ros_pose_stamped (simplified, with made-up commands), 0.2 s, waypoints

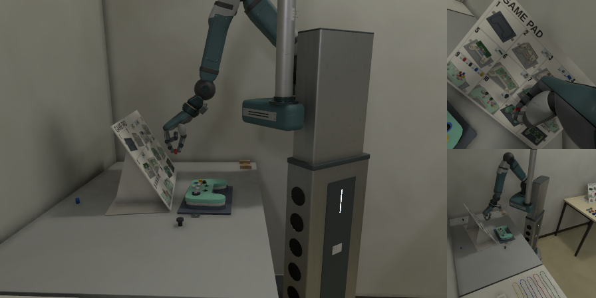R 240 408 922, -1 -1 -100, 44 90 -1, 0, tips 15 36 124, 16 58 125, 6 45 63. Base. Camera -790 814 1178, 84 -49 -23, -51 -86 -1
pose: {position: {x: 0.2404, y: 0.4076, z: 0.9221}, orientation: {x: -0.226, y: -0.974, z: 0.007, w: 0.003}}
gripper: {position: 0.0001}
thumb: {thumb_x: 0.0150, thumb_y: 0.0361, thumb_z: 0.1241}
index: {index_x: 0.0158, index_y: 0.0578, index_z: 0.1254}
middle: {middle_x: 0.0064, middle_y: 0.0445, middle_z: 0.0633}
base: {forward: 0.0000, left: 0.0000, turn_left: 0.000}

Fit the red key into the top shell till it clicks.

pose: {position: {x: 0.1942, y: 0.4201, z: 0.8952}, orientation: {x: -0.179, y: -0.983, z: 0.037, w: 0.010}}
gripper: {position: 0.0000}
thumb: {thumb_x: 0.0162, thumb_y: 0.0467, thumb_z: 0.1212}
index: {index_x: 0.0178, index_y: 0.0482, index_z: 0.1219}
middle: {middle_x: 0.0063, middle_y: 0.0445, middle_z: 0.0631}
